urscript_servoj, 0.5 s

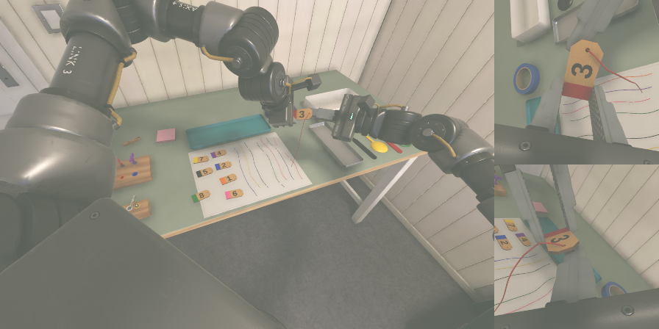R joints 76 6 -71 61 -33 29 15, 638 163 249, 0 99 -16, 72 12 69, 0. L joints 117 36 -111 121 -62 -27 -78, 605 205 247, 70 -12 -71, -69 -39 -61, 29. Torso joints 655. Camera 117 43 587, 56 36 -74, 54 -84 0
servoj([1.3184, 0.1001, -1.2383, 1.0630, -0.5702, 0.5026, 0.2679]) # right
rq_move(255) # right
servoj([2.0387, 0.6362, -1.9307, 2.1097, -1.0832, -0.4707, -1.3648]) # left
rq_move(188) # left
set_torso([0.655])

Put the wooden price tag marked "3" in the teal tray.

servoj([1.3204, 0.0835, -1.2559, 1.0000, -0.5650, 0.5452, 0.2447]) # right
servoj([2.0663, 0.6435, -1.9239, 2.1454, -1.1091, -0.4558, -1.3296]) # left
rq_move(254) # left
